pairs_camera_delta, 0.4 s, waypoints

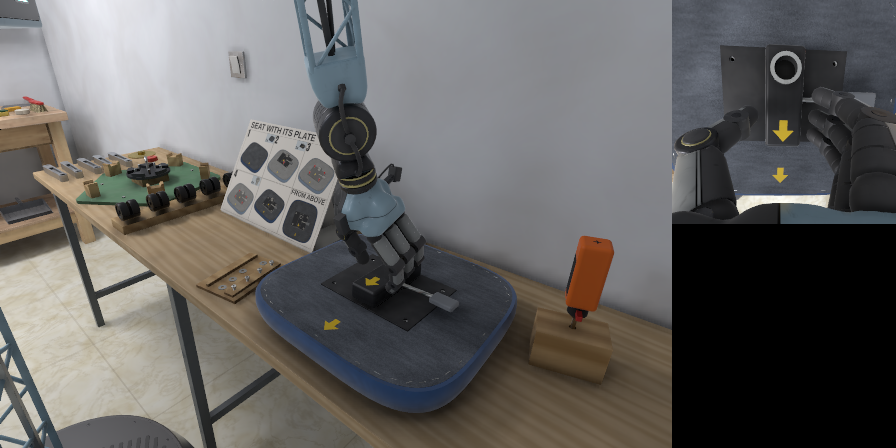R 81 71 745, 26 76 59, 71 27 -65, 65, tips 0 -45 176, 30 43 178, 0 43 178, -30 45 178. Base. Camera 1288, -2 -91 -43

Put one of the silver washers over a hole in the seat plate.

position x=-8 y=-35 z=-23 rotation rx=+0.0 ry=-0.1 rz=+0.1 grip=-1 thumb thumb_x=+0 thumb_y=+0 thumb_z=+0 index index_x=+0 index_y=+0 index_z=+0 middle middle_x=+0 middle_y=+0 middle_z=+0 ring ring_x=+0 ring_y=-2 ring_z=-1 | base forward=+0 left=+0 turn_left=+0.0
